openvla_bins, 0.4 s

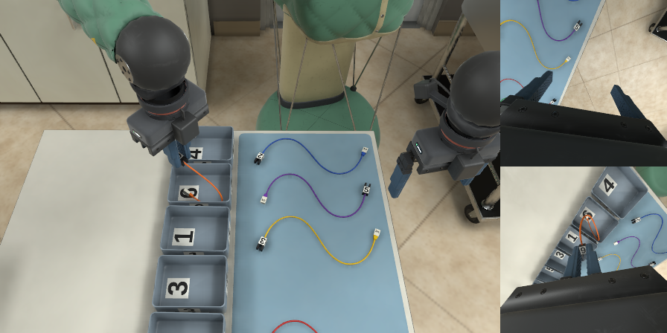R -115 -18 675, 1 57 82, 67 -61 42, 11. L 288 26 662, 1 57 82, 98 -16 10, 110. Camera 726, -1 -57 -82

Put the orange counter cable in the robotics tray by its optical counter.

128 139 153 128 112 104 0 128 128 128 128 128 128 255
